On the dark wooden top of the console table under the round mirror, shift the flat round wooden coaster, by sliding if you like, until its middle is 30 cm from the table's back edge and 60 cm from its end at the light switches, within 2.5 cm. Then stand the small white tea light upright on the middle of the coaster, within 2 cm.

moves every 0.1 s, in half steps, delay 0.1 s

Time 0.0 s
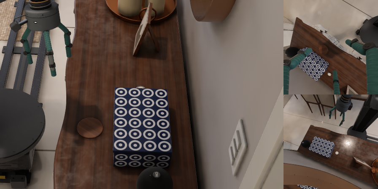C547 R447765521513595473405520522128e404648558

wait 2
Re510494502
Re518490505
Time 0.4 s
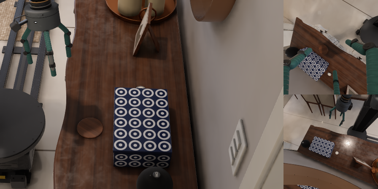C547 R447765521513595473405520522128e404648558

hold
Re517494507
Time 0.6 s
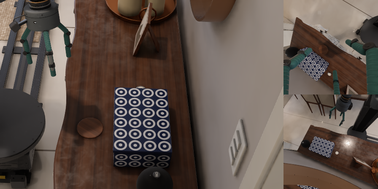C547 R447765521513595473405520522128e406647558

Re520492509
Re518494510
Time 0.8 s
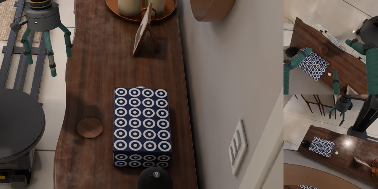C547 R446765521514595473405520522128e408646559

Re516496511
Re516496511
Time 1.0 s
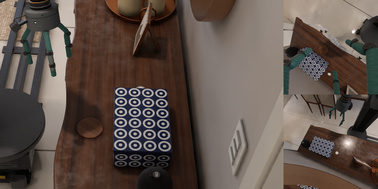C547 R447765521514595473405520522128e409646560

Re515496513
hold
